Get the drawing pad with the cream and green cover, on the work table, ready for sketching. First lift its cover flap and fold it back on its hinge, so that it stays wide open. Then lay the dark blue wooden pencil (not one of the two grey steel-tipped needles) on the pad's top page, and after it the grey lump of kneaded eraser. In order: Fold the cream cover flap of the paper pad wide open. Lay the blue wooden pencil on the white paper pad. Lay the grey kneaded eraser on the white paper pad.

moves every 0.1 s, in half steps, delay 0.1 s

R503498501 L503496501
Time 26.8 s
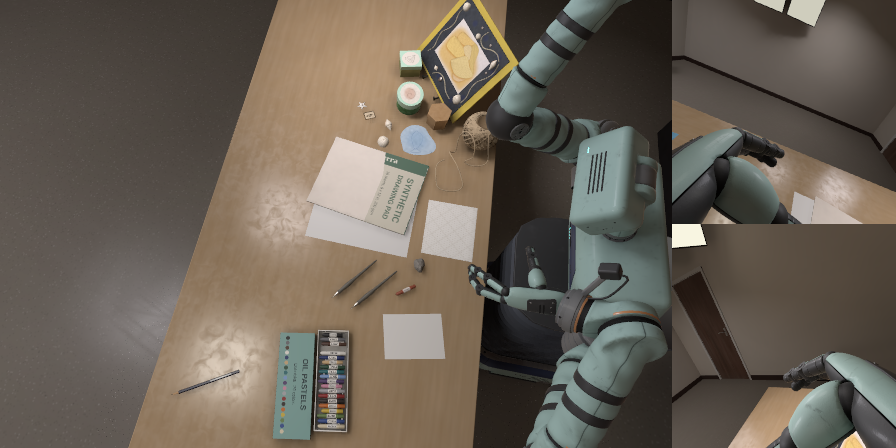C567 R573652444412546514516501599081t513490603i518589604m503590605e583696390 L561682310481544588595486528081t513510603i518411604m503411605e577712229

Lm500501500
Li498500500m500516499
Li496500500m500537488
Li496500500m501547468
Li497500500m502537463
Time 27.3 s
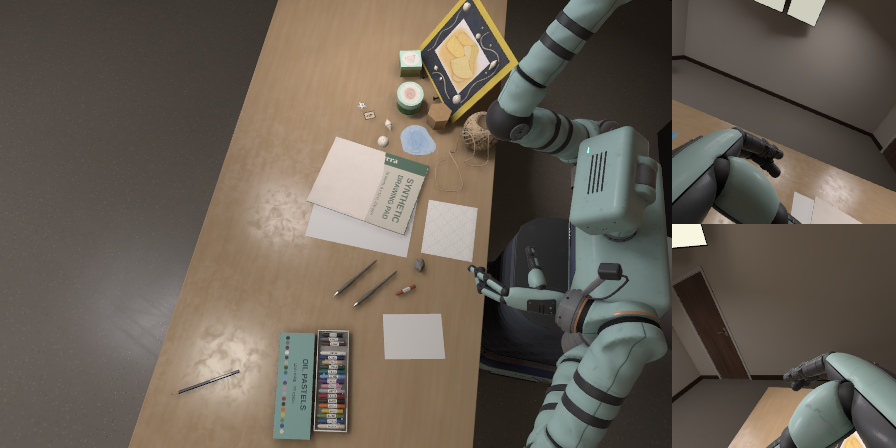C567 R573652444412546514516501599081t513490603i518589604m503590605e583696390 L561682309481544588595486528074t513510603i515411604m503437600e577712229

Lm502517472
hold
Lm500502494
Lm500500496
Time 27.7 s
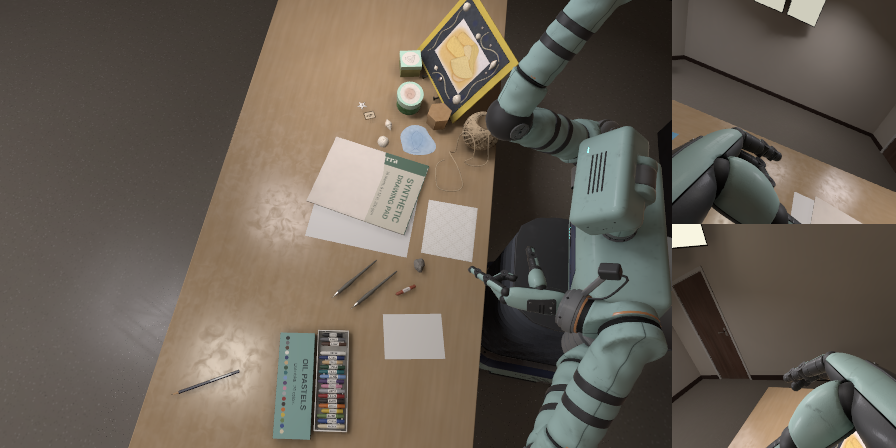C567 R573652444412546514516501599081t513490603i518589604m503590605e583696390 L561682309481544588595486528061t513510603i513411604m505463566e577712229

R507490502 L507490502e512492492
R513474500501500502500e506482500 L511476501501500502500e536472480
R516458499e510468499 L513458500e550454473
R515448499e513460500 L513446500e548442478
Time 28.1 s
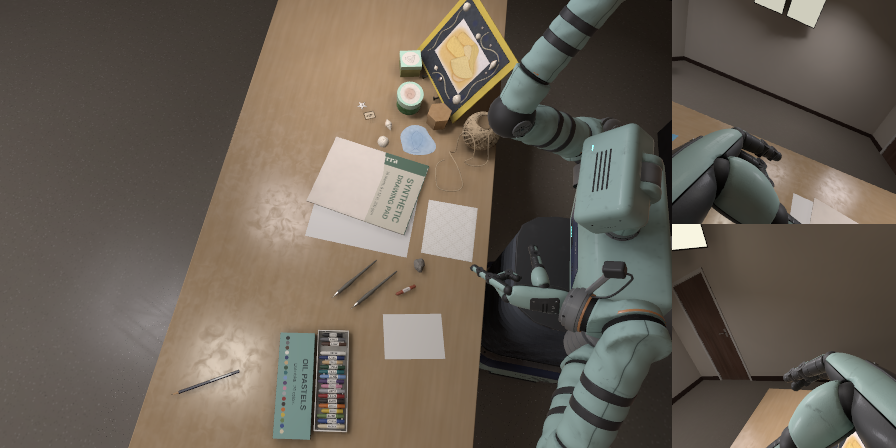C567 R573648444412545514516501599081t513490603i518589604m503590605e584693390 L562678309480544588595486528061t513511603i513411604m505463563e581709227

R507442502e515456499 L507440502e537440486
R499448504e513460500 L501446502e529444491
R495456504e509466501 L497454503e525450492
R494460502e509470501 L495458504e523452493
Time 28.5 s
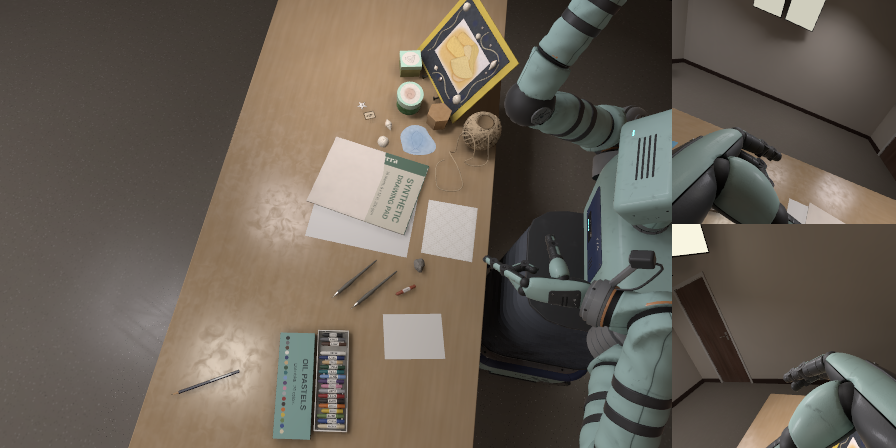C567 R575636444412545514516501599081t513490603i518589604m503590605e588683390 L563666309481544588595486528061t513511603i513411604m505463563e590696224

R497462503e507472502 L497462503e519456494
R497470503e504478501 L499468503e522460491
R497484503e500490500 L499482503e520468489
R497496503499500498500 L498496501e511488494
